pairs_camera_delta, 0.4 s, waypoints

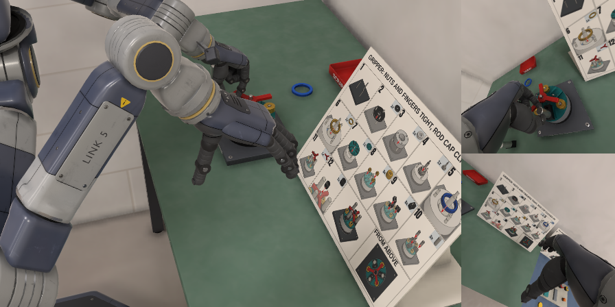R 15 20 820, 2 77 64, 96 -19 20, 96, tips 15 -12 123, 21 106 124, 4 106 125, -13 107 122, -28 104 102. L 4 -126 1317, 4 76 64, -86 36 -37, 5, tips 15 -32 124, 16 -60 125, 6 -44 69, -9 -40 61, -21 -40 55. Base. Camera 865, -2 -77 -64

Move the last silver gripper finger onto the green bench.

R: position x=+0 y=-1 z=+0 rotation rx=+0.0 ry=+0.1 rz=-0.1 thumb thumb_x=+0 thumb_y=+0 thumb_z=+0 | L: position x=+0 y=-6 z=-5 grip=-5 thumb thumb_x=+1 thumb_y=-12 thumb_z=-4 index index_x=+2 index_y=+12 index_z=-4 middle middle_x=+0 middle_y=+0 middle_z=-4 ring ring_x=+0 ring_y=+0 ring_z=-4 little little_x=+0 little_y=-1 little_z=-3 | base forward=+0 left=+0 turn_left=+0.0
